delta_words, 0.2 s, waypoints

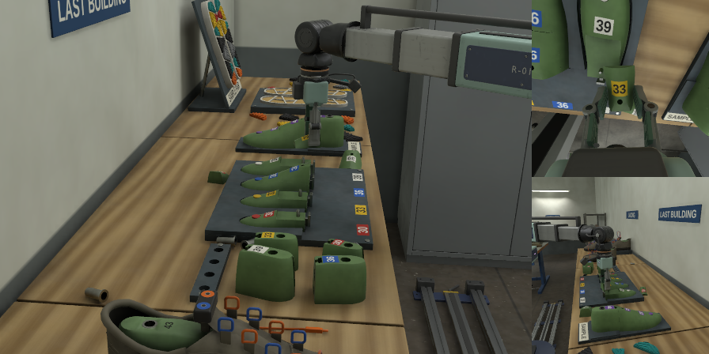R 113 422 1466, 0 100 1, -11 -1 99, 40. Camera 517, 1 34 94, 100 -2 0

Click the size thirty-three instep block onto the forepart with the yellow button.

R left 13 up 17 near 82 cw 4 close 10
